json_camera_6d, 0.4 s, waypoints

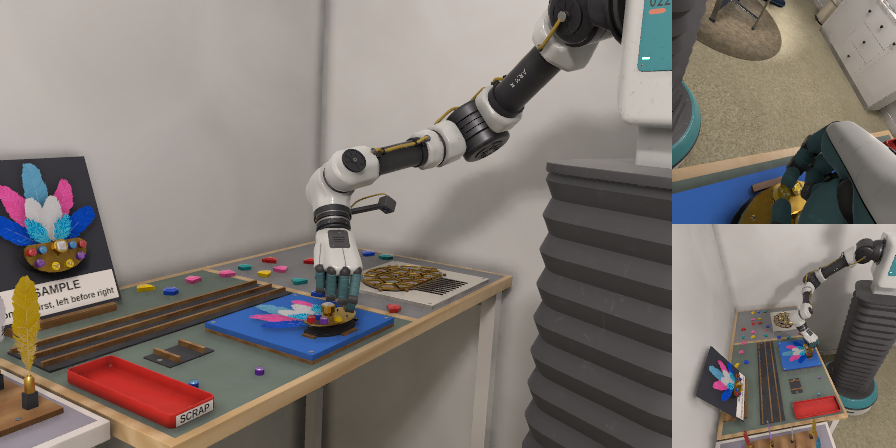R 16 146 1129, -4 98 18, 17 18 -97, 3, tips 17 33 107, 18 58 108, 6 44 67, -10 42 60, -22 41 55. Base. Camera 391, 4 -98 -18
{"arm": {"position": [0.016, 0.146, 1.129], "rotation": [0.984, 0.004, 0.176, 0.173, 0.182, -0.968], "gripper": 0.003, "thumb": [0.017, 0.033, 0.107], "index": [0.018, 0.058, 0.108], "middle": [0.006, 0.044, 0.067], "ring": [-0.010, 0.042, 0.060], "little": [-0.022, 0.041, 0.055]}, "base": [0.000, 0.000, 0.000]}

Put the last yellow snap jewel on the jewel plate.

{"arm": {"position": [0.015, 0.158, 1.131], "rotation": [0.986, 0.009, 0.165, 0.160, 0.187, -0.969], "gripper": 0.000, "thumb": [0.018, 0.035, 0.106], "index": [0.018, 0.056, 0.107], "middle": [0.006, 0.044, 0.067], "ring": [-0.010, 0.041, 0.061], "little": [-0.021, 0.040, 0.054]}, "base": [0.000, 0.000, 0.000]}
